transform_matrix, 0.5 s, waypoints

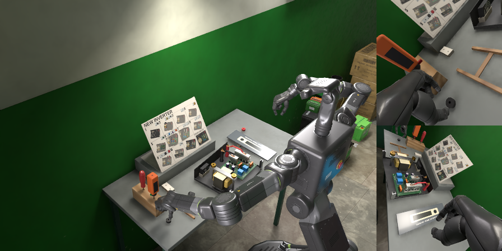R 367 -297 273, 0 0 -100, 71 71 0, 7, tips 15 31 124, 15 62 125, 6 43 74, -10 40 66, -21 39 60. L 409 533 63, 0 0 -100, -94 34 0, 25, tips 15 -19 124, 15 -74 125, 6 -43 74, -10 -40 66, -21 -39 60. Base. Camera -477 1252 1375, 59 -57 -57, -70 -71 -1
right matrix: -0.709 0.705 0.002 0.367 0.705 0.709 -0.002 -0.297 -0.003 0.000 -1.000 0.273; gripper: 0.007; thumb: 0.015 0.031 0.124; index: 0.015 0.062 0.125; middle: 0.006 0.043 0.074; ring: -0.010 0.040 0.066; little: -0.021 0.039 0.060
left matrix: -0.337 -0.941 0.002 0.409 -0.941 0.337 -0.002 0.533 0.001 -0.003 -1.000 0.063; gripper: 0.025; thumb: 0.015 -0.019 0.124; index: 0.015 -0.074 0.125; middle: 0.006 -0.043 0.074; ring: -0.010 -0.040 0.066; little: -0.021 -0.039 0.060
base: 0.000 0.000 0.000

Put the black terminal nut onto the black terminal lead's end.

right matrix: -0.709 0.706 0.001 0.368 0.706 0.709 -0.001 -0.297 -0.002 0.000 -1.000 0.273; index: 0.015 0.063 0.125; middle: 0.006 0.044 0.074; ring: -0.010 0.041 0.065
left matrix: -0.337 -0.941 0.002 0.407 -0.941 0.337 -0.002 0.534 0.002 -0.003 -1.000 0.017; thumb: 0.015 -0.020 0.125; ring: -0.010 -0.041 0.066; little: -0.021 -0.040 0.059
